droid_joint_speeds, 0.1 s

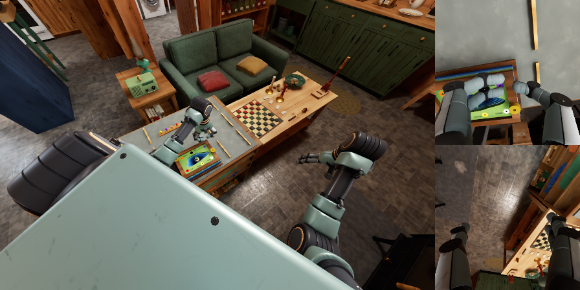R joints 22 -8 98 -8 -111 -91, 546 -196 175, 15 0 -99, 0 100 0, 126, tips 0 -75 146, 12 74 147, -12 74 147. L joints 9 18 98 19 -107 143, 460 335 92, -1 0 -100, 77 -64 -1, 11, tips 0 16 128, 12 -13 129, -12 -12 129. Torso joints 780. Base. Head 32 58. Camera 114 37 756, 44 28 -85, 53 -85 0

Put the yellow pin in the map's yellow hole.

[0.01, 0.01, -0.02, 0.01, 0.01, 0.01, 0.00, 0.000, 0.000, 0.000, 0.000, 0.000, 0.000, 0.000, 0.000, 0.000, 0.01, -0.01, -0.02, -0.02, 0.00, -0.01, 0.90, 0.000, 0.000, 0.000, 0.000, 0.000, 0.000, 0.000, 0.000, 0.000, 0.000, 0.000, 0.000, 0.00, 0.00, 0.00]
